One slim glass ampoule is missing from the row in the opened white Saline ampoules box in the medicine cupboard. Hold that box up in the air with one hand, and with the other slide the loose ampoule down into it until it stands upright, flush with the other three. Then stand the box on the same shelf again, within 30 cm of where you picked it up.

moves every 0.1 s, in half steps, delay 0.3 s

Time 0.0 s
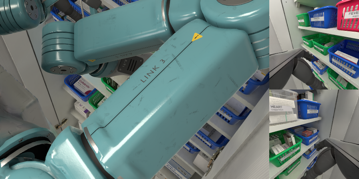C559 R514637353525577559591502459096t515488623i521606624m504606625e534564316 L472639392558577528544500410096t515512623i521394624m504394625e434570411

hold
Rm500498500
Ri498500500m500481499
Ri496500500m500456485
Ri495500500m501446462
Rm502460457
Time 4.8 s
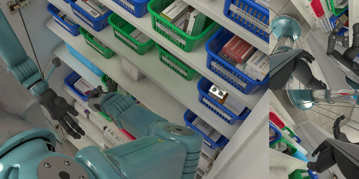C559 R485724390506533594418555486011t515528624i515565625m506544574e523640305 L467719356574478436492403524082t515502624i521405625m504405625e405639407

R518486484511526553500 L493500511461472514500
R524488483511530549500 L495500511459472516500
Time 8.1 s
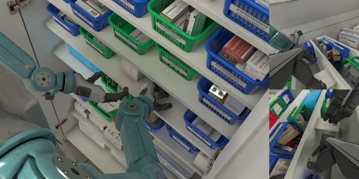C559 R534727380577563514482500598011t515528624i515565625m506544574e511655289 L492719389559546567425500566082t515502624i521405625m504405625e394649398

R521510524
R514514515
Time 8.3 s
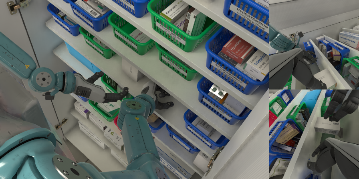C559 R536727382577563514482500598011t515528624i515565625m506544574e511655292 L492718389559546567425500566082t515502624i521405625m504405625e394649398

R507514509
R502514504500498500500
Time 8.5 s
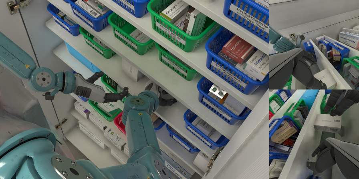C559 R539727385576563514482499598011t515528624i515565625m506544574e510654295 L492719390559546567425500566082t515502624i521405625m504405625e394649398

R500510500
hold
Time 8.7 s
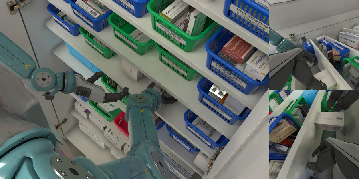C559 R541729387576563514482499598011t515528624i515565625m506544574e508653299 L492719390559546567425500566082t515502624i521405625m504405625e394649398

R500502500
hold
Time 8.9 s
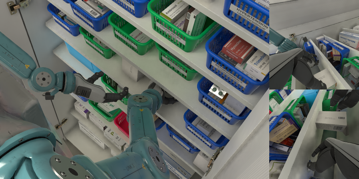C559 R541730387576563514482499598011t515528624i515565625m506544574e507653301 L492719390559546567425500566082t515502624i521405625m504405625e394649398

hold
Rt501503500i500500501
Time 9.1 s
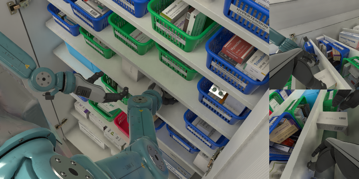C559 R541731387576563515482499598011t515528624i515565625m506544574e507653301 L492719390559546567425500566082t515502624i521405625m504405625e394649398

Rt500505500i500497500
Rt500505500i500496500
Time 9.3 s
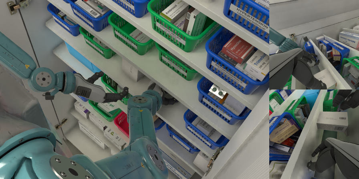C559 R541731387576563515481499598011t515528624i515565625m506544574e507653301 L492719390559546567425500566082t515502624i521405625m504405625e394649398

Rt500504500i500495500
Rt500504500i500496500
Rt500504500i500496500
